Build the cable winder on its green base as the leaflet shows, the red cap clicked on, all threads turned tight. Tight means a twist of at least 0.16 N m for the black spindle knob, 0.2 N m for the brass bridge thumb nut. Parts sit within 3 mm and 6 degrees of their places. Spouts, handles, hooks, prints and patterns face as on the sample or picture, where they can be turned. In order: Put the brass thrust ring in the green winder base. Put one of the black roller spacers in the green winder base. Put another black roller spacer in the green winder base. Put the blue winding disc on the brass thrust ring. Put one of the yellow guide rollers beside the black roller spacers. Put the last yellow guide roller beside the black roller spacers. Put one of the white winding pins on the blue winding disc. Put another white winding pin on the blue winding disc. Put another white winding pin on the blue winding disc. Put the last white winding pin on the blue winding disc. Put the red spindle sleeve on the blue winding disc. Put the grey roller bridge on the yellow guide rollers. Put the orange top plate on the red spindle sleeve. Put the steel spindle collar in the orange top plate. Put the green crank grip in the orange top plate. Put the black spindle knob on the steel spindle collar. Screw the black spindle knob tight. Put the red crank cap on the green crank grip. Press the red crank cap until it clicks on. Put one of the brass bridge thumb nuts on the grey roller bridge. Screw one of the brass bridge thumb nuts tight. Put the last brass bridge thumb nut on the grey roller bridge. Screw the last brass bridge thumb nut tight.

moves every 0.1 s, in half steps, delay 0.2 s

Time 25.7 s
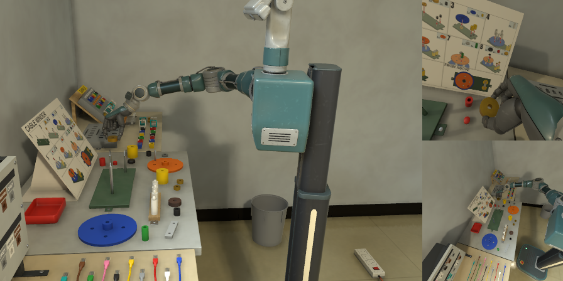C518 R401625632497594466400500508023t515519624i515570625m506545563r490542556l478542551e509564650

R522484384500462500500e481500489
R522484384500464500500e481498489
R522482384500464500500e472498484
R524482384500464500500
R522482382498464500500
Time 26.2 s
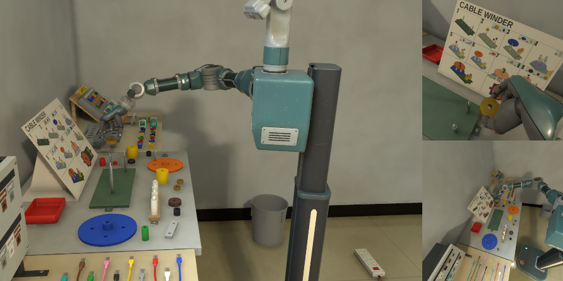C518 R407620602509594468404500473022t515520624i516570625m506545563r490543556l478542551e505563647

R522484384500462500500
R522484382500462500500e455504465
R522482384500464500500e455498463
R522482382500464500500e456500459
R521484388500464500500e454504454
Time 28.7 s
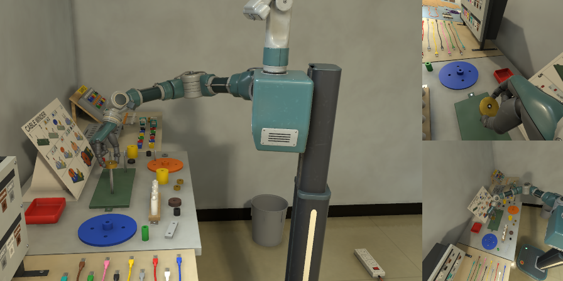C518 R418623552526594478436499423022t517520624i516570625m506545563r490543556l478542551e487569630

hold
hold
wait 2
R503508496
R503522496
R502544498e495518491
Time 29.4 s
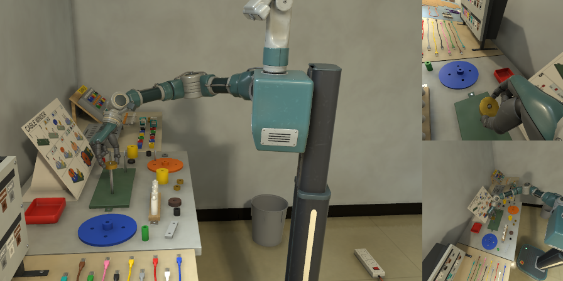C518 R418623552526594478436499423022t517520624i516570625m506545563r490543556l478542551e487569630

R502560498
R502570498502500500500
R502570498
R502566500
R502560498
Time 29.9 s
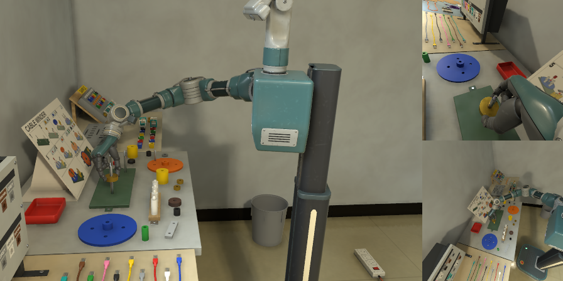C518 R418638552526594478436500423022t517520624i516570625m506545563r490543556l478542551e486576627

R502544498
R502528498
Rt500518496
hold
R502500498
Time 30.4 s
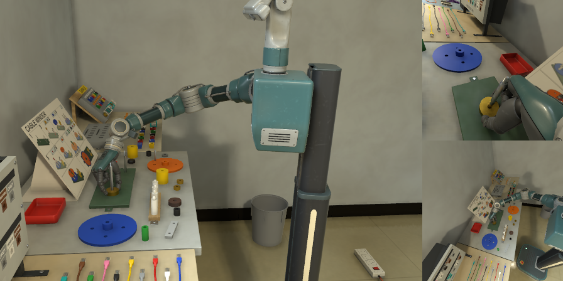C518 R418648553526594478436500423022t517520624i516570625m506545563r490543556l478542551e487582625

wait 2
R502502498t500509498i501491498
Rt499500500i500499500
Rt500499500i500501500
Rt500498500i500501500
Rt500498500i500502500
Rt500497500i500502500
Rt499491500i500510500m500499504r500499504l501498502
Rt498490500i500512500m500499507l500499503
Rt498490500i500512500m500498507r500498507l501498505
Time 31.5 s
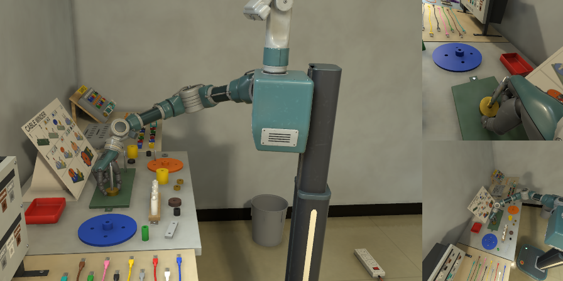C518 R418648553526594478436500423026t517517624i515573625m506545563r490543556l478542551e486582625

Rt497493500i499504500m500500506r500500504l500499504
Rt497495500i499499500m500500504r500501503
Ri500497500m500501503r500500502l500500502
hold
Rt497499500m500500501l501500502
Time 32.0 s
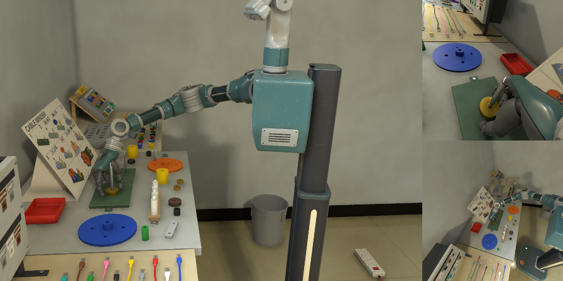C518 R418648552526594478436500423041t515507624i515583625m506543573r490542563l478540557e486582625

R502494498t498500500r500499501
R502484498t498501500r500499501e499488504
R500460498t499502500r500499501e497474508
R502430498t501504500r500500501
R503406496r500500501
R503392496
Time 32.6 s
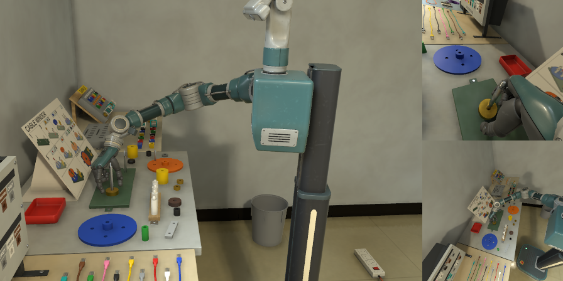C518 R418641553526594478436500423039t514509624i515582625m506543574r490540565l479540559e486577627

R504388503e502446516
R505390517e509446522
R510410540500506500500e519454531
R515438563500518500500
R519472586500528500500
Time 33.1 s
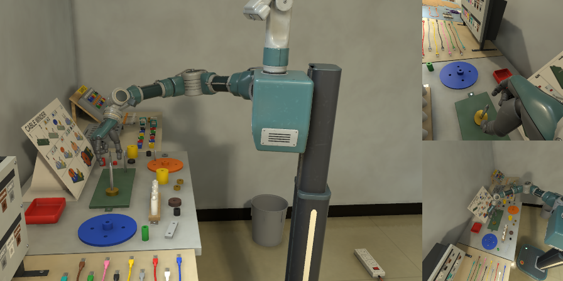C518 R419615556525594478435500424037t514511624i515582625m506543574r490540566l479540559e488564633

R521498600500532500500
R522516607500534500500e572500558
R522522607500532500500e573500552
R524522607500532500500e570496545
R524524607502530500500
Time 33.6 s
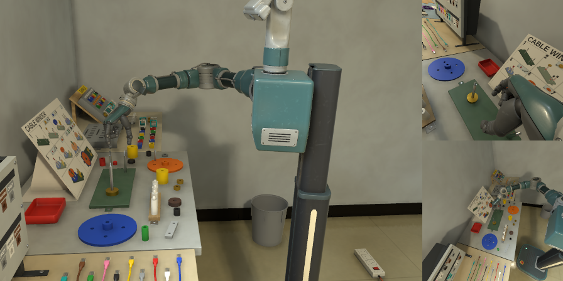C518 R423614581518594472417499444037t514511624i515582625m506543574r490540566l479540559e506562648

R524522607502530500500
R524522605502530500500
R522522607500532500500
R522522607500532500500
R522524607502530500500
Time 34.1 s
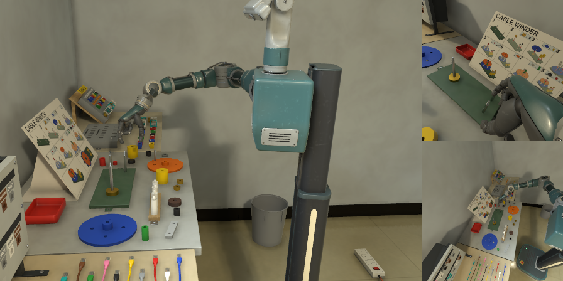C518 R429621610509594468404499471037t514511624i515582625m506543574r490540566l479540559e523562657

R524522607502530498500
R524522607502530498500
R524520607502532500500e539494510
R523528601502532500500
R520534594502532500500
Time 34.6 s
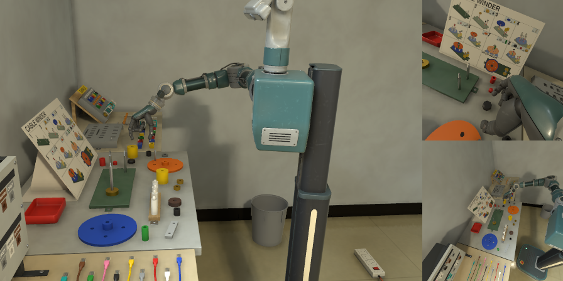C518 R433626635502595468400500494037t514511624i515582625m506543574r490540566l479540559e536562660

R519550576500526500500
R512560554500516500500
R508562530
R502548510
R504528501502500500500
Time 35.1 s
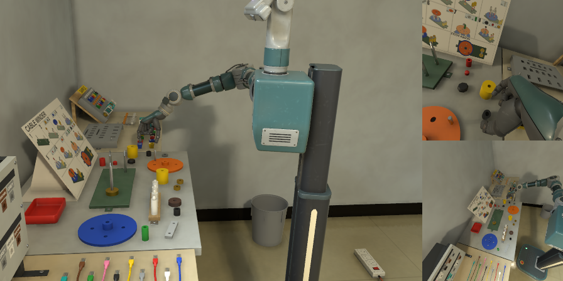C518 R436639653496594467401501512037t514511624i515582625m506543574r490540566l479540559e539564660

hold
R503500496
hold
hold
R501506496t501502500i500497500
R499514496t501504500i500495500
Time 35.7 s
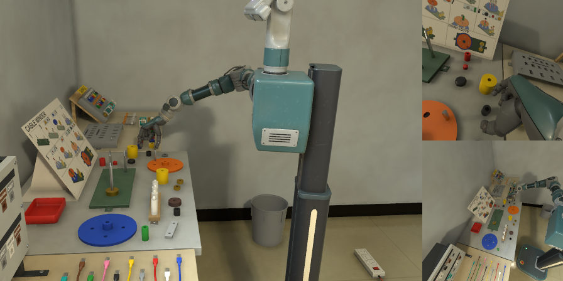C518 R436643653496595468401500512037t514511624i515582625m506543574r490540566l479540559e538565660

R497524495i500495500
R496530497t500504500i500495500
R499528496t500504500i500495500
R501520496t500504500i500495500
R503508496t500504500i500495500
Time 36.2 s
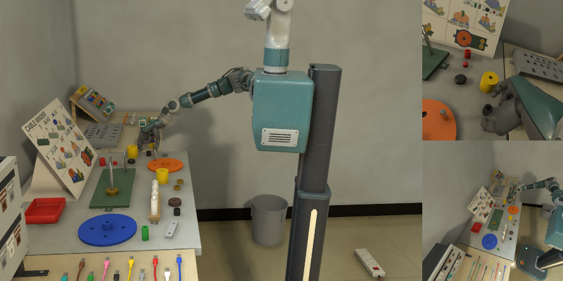C518 R436648653497595468401501512029t515515624i515576625m506543574r490540566l479540559e536568659

Rt500504500i500495500
R502498498t500504500i500495500
Rt500504500i500495500
Rt500504500i500495500
Rt500504500i500495500
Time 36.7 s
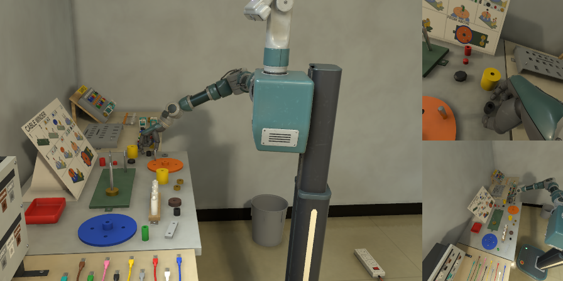C518 R436650653496595468401500512020t515521624i515569625m506543574r490540566l479540559e535568659

Rt500504500i500495500
Rt500504500i500495500
Rt499504500i500495500
Rt499505500i500494500
Rt500503499i500497499
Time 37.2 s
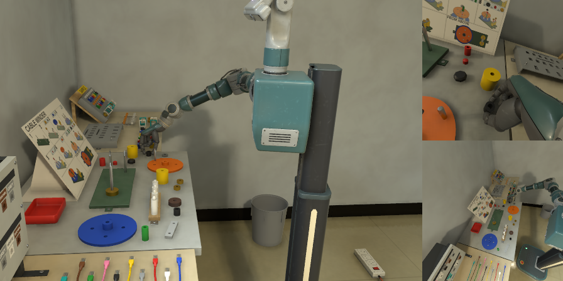C518 R435650653496595468401500512011t516526624i516562626m506543574r490540566l479540559e535568659

Rt501507498i501492497m500500498r500500498l500500499
Rt501512496i502488495m500500497r500500497l500500497
Rt501513497
Rt501514497i502488496m500500497r500500497
Rm500500497r500500497l501501498
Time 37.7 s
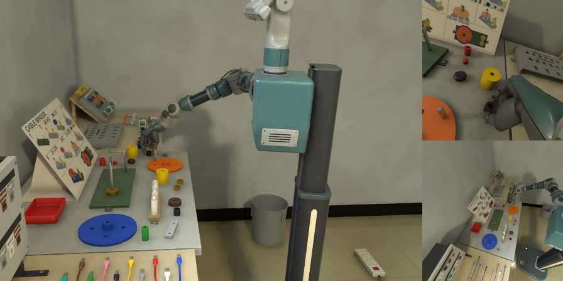C518 R435650653496595468401500512008t515528624i516559625m506544572r490540564l479540557e535568659

Rm500500497l501501498
R503494496m500500497r500500497l501501498
R503482496m500500497l500500498
R501462496m500500497r500501497l500500498
R501434494
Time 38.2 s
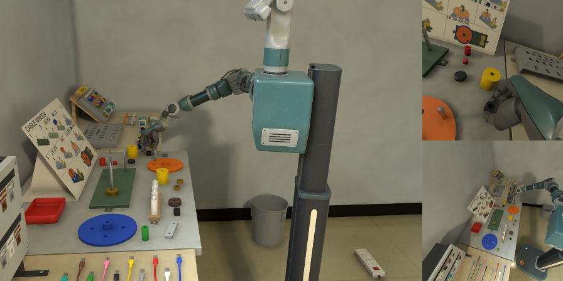C518 R436650653496595468401500512008t515528624i516559625m507544568r490540560l479541554e536568659

R496410487m500500497r500501498l500501498e519472505
R488400472500496500500e512470504
R477404452500490500500e492476501
R465428428500478500500m500501499r500501499
R455450410500468500500
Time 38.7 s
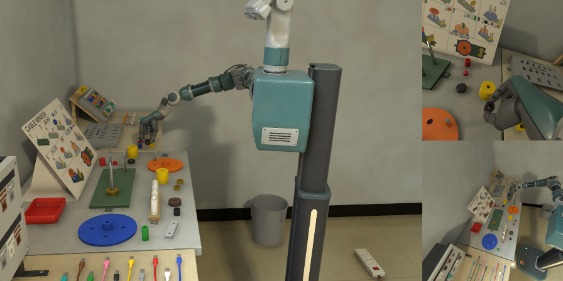C518 R434631650497595468401500511008t516528624i516559625m507544564r490541557l478541551e538562660

R449472397500464500500
R446482394500466500500r499501499
R446490392500468500500
R446490392498468500500e418504467
R448490393498468500500
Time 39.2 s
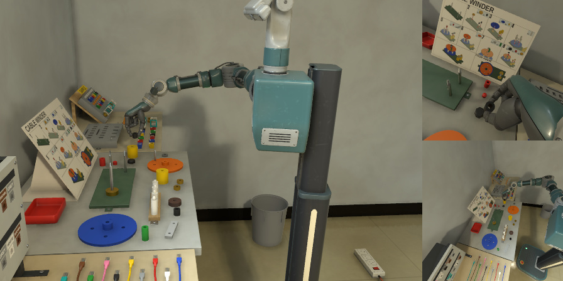C518 R422622627505595469401500485008t516528624i516559625m507545563r490542556l478542551e522563656

R447486397500468502500
R453490402500470502500
R460496417500476502500
R476508446500486500500
R490514474500494500500
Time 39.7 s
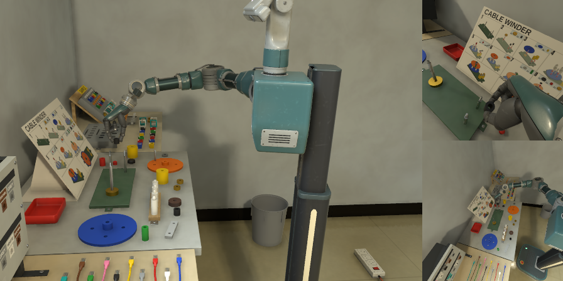C518 R409620602513595470409500459008t516529624i516559625m507545563r490542556l478542551e502565645

R499514492
hold
hold
hold
R502504498
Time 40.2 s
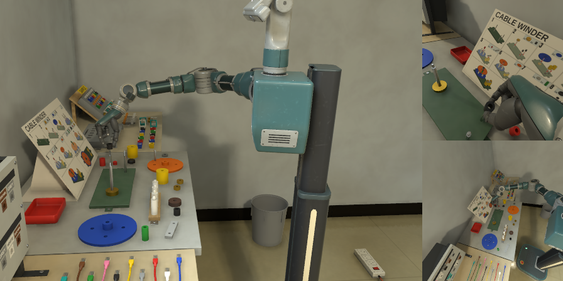C518 R407622597515595471411500455008t516529624i516559625m507545563r490542556l478542551e500566643

R500510500
R500518500
R500522498
R502528498
R502528498e493508493
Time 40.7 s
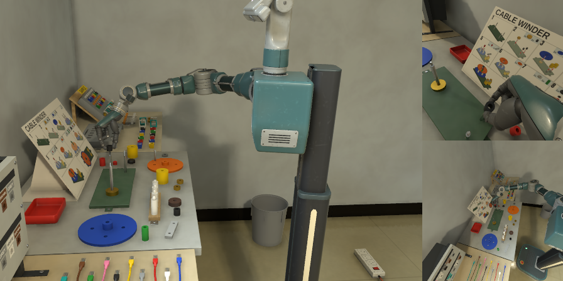C518 R406626598515595471411500455008t516529624i516559625m507545563r490542556l478542551e499568643

R502520498e499502496
R504512499e498504498
R502506498
R501500496
hold
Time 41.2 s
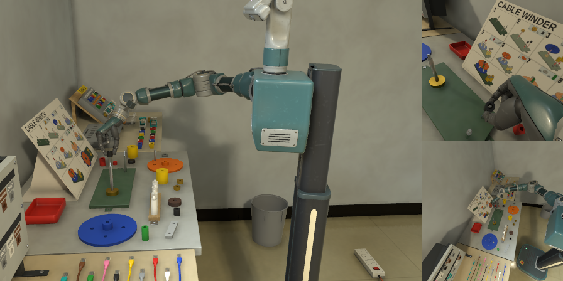C518 R406630598515595471411500455008t516529624i516559625m507545563r490542556l478542551e499569642

R505498495
R506498499
R506498501
R502498502
R500498502
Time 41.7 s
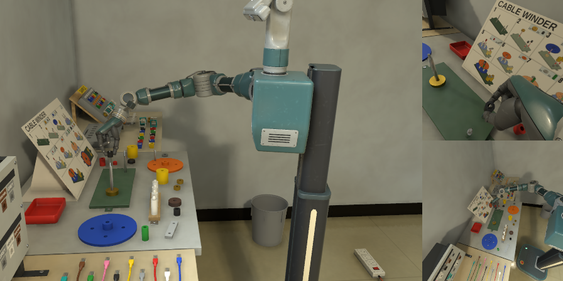C518 R407630598515595471411500455008t516529624i516560625m507545563r490542556l478542551e499569642

R500502498
R501504494
hold
hold
hold
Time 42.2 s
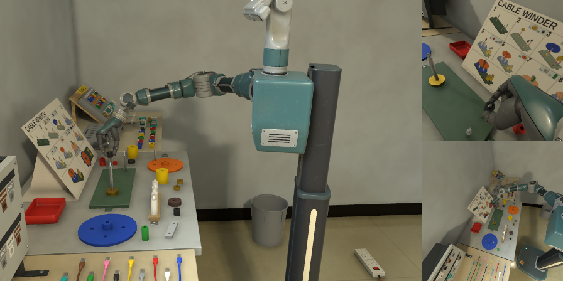C518 R406631598515595471411500454008t516529624i516560625m507545563r490542556l478542551e499570642

R502508498
R502520498
R502540498
R502552498
R502560498502500500500
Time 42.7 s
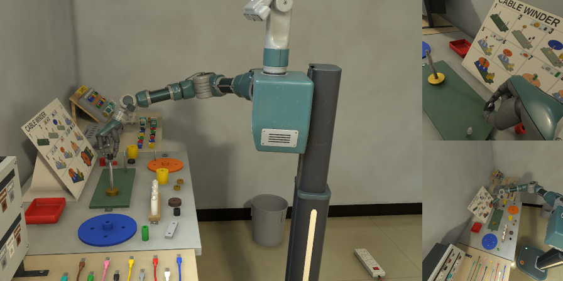C518 R406637598515595471411500455008t516529624i516560625m507545563r490542556l478542551e498572641

R502554498
R502540498
R502524498
R503510496
hold
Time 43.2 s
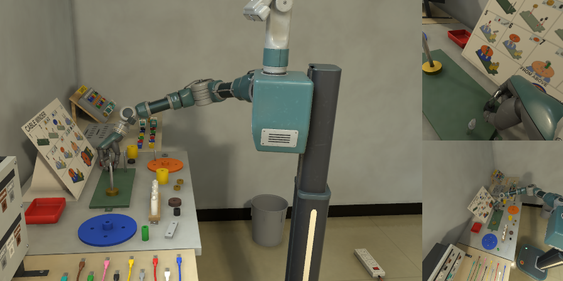C518 R406647598515595471411500455008t516529624i516560625m507545563r490542556l478542551e497578639

hold
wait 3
R502500500
hold
hold
hold
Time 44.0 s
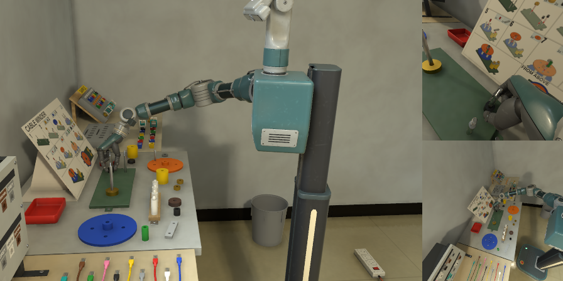C518 R406647598515595471411500455008t516529624i516560625m507545563r490542556l478542551e497578639

Rt500506498i501494498
Rt499500500i500499500
Rt500499500i500501500
Rt500498500i500502500
Rt500498500i500502500
Rt500497500i500503500
Rt500493500i500510500m500498503r500500503l500499502
Rt499489500i499514500m500497505r500499504l501498505
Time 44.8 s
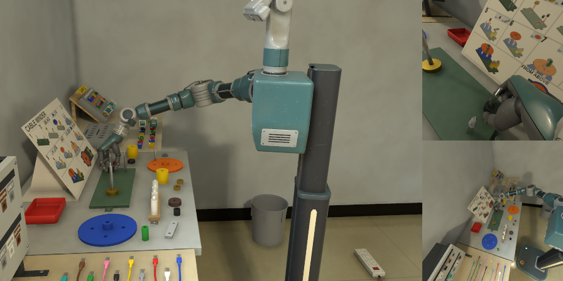C518 R406648598515595471411500455014t516525624i516563626m507545563r490542556l478542551e497578639

Rt499492500m500499509r500498507l500499504
Rt499496500
Ri500502500m499501505r500500504l500500502
Rm499501503r500500502
Rr500500502
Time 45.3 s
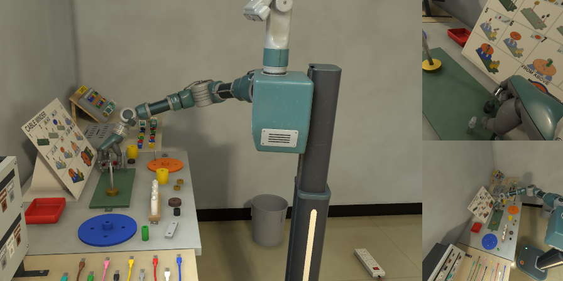C518 R406647598515595471411500455029t515516624i515577626m506543573r490541563l478540556e497578639

Rr500500502l501500502
R502492498r500500502
R502480498
R502456498l500499501e499476506
R503428496e502460512
R505404493e507450517
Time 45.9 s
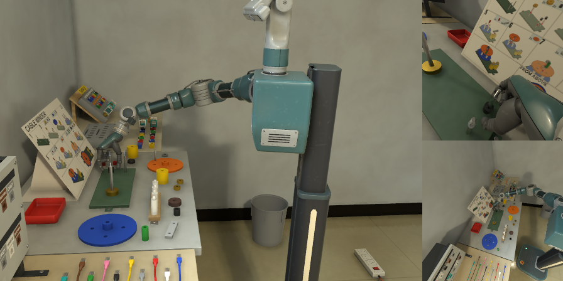C518 R406644598515595471411500455029t515516624i515577626m506544574r490541566l479540559e498576640

R511392492e509450520
R527396480
R552416464
R577446447500502500500
R590478441
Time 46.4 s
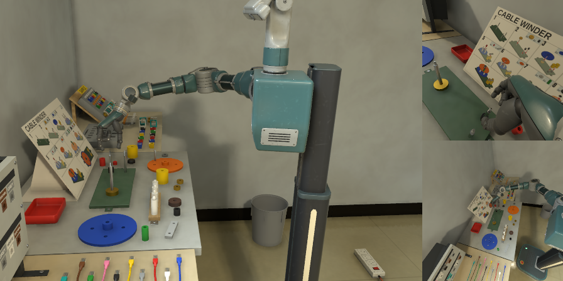C518 R411620595514595472411500455029t515516624i515577626m506544574r490541566l478539559e503564646

R595502436498502500500e550488530
R595514434498502498500e539486522
R594516430500504498500e534492517
R592518427e528498514
R589518423500502500500e517500509
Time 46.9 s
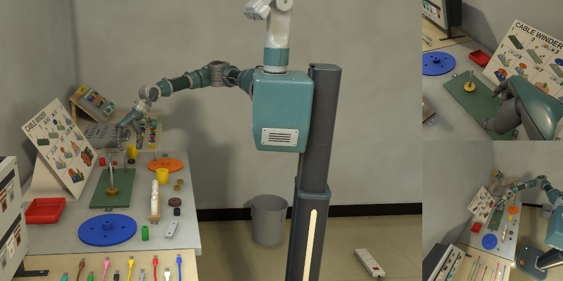C518 R434620580514595471410500457029t515516624i515577626m506544574r490541566l478539559e514559653

R585518420498502500500e504504501
R580518415498504498500e491512495
R575518410e478520488
R569518405500504500500e465528480
R566516401e454536473
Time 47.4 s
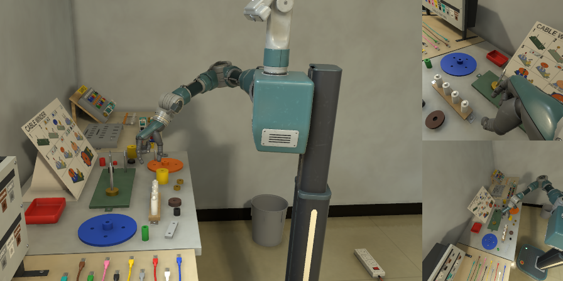C518 R455624560513595471409500460029t515516624i515577626m506544574r490541566l478539559e514562653

R562516400500502500500e443544461
R560518400500502498500
R556522401500504500500
R553530407500504500500
R544544422
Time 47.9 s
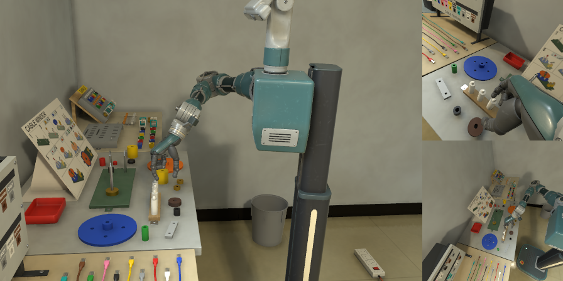C518 R470629536512595470408500462029t515516624i515577626m506544574r490541566l478539559e499573642

R533560444e473558449
R521562467
R510550485
R505532495
hold
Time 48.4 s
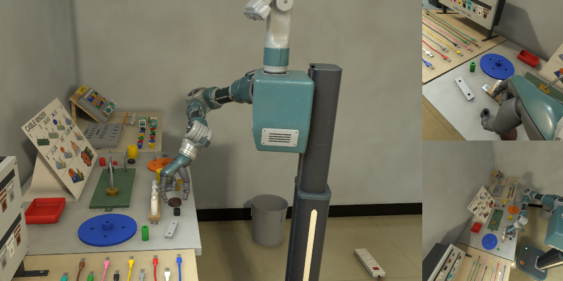C518 R477641523512595470407500463029t515516624i515577626m506544574r490541566l478539559e493587630

hold
hold
R500506500t500503500i500497500
R500514502t500505500i500494500
R500526502t500505500
R502530500500502500500t500505500i500494500
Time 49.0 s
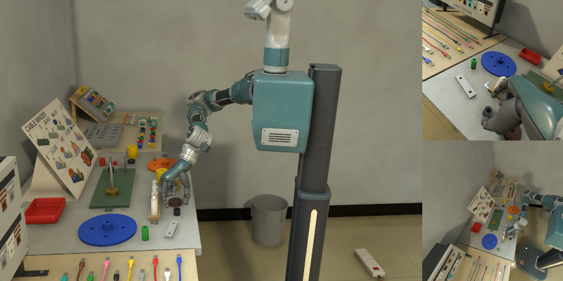C518 R477644524512595470407500463027t515517625i515576626m506544574r490541566l478539559e494589630

R502528500t500505500i500494500
R502520498t500504500i500494500
R500510498t500505500i500494500
Rt500505500i500494500
R502500498t500505500i500494500
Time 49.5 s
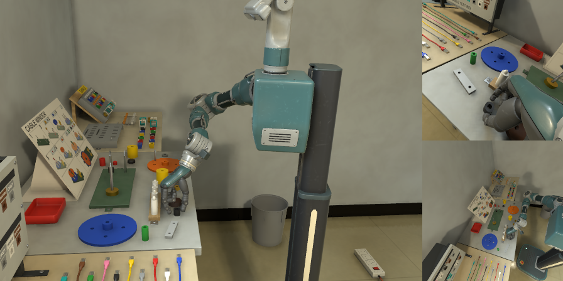C518 R477650524512595470407500464016t515525625i515567626m506544574r490541566l478539559e496592630

R502500498t500505500i501493500
Rt500502500
Rt500505498i501494498r500500499
Rt500510497i501490496m500500497r500500497l501501498
Rt501515496i502487495
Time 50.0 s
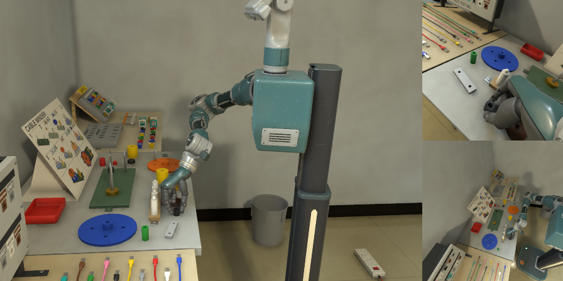C518 R477650524512595470407500464009t515528625i516561627m506544574r490541566l478539559e496592630

Rt501514496i502488496r500500497l501501497
R502492498t501515496i502488496m500500497r500500497
R502480498t501514496m500500497l501500498
R498454502m500500497r500500497l500500498e487466506
R491428509m500500497l500500498
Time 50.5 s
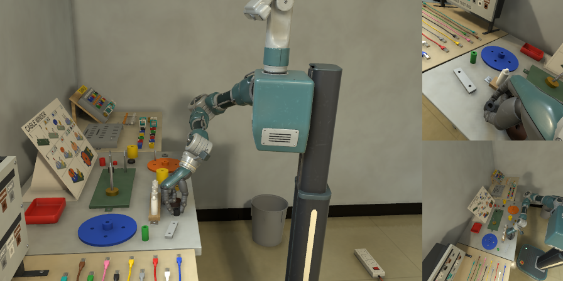C518 R477649524512595470407500464007t515530624i516560626m506544570r490541562l479540556e496592631

R478412527502504500500
R464416549500512500500m500500497r500501497l500501498
R450434571500518500500
R440458584500520500500m500500497l500501498e549444560
R433474591500522500500e554450555
